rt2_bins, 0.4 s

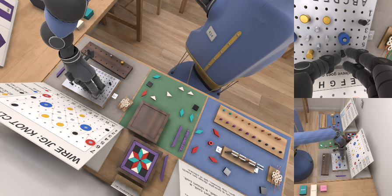R 806 -42 49, 2 25 -97, -53 82 20, 4, tips 0 -15 176, 15 13 178, -15 10 177. Base. Camera 757 255 634, -22 -26 -94, -86 50 6

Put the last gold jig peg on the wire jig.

0 119 123 143 128 128 130 231 128 125 128 128 131 128 128 132 129 128 128 128
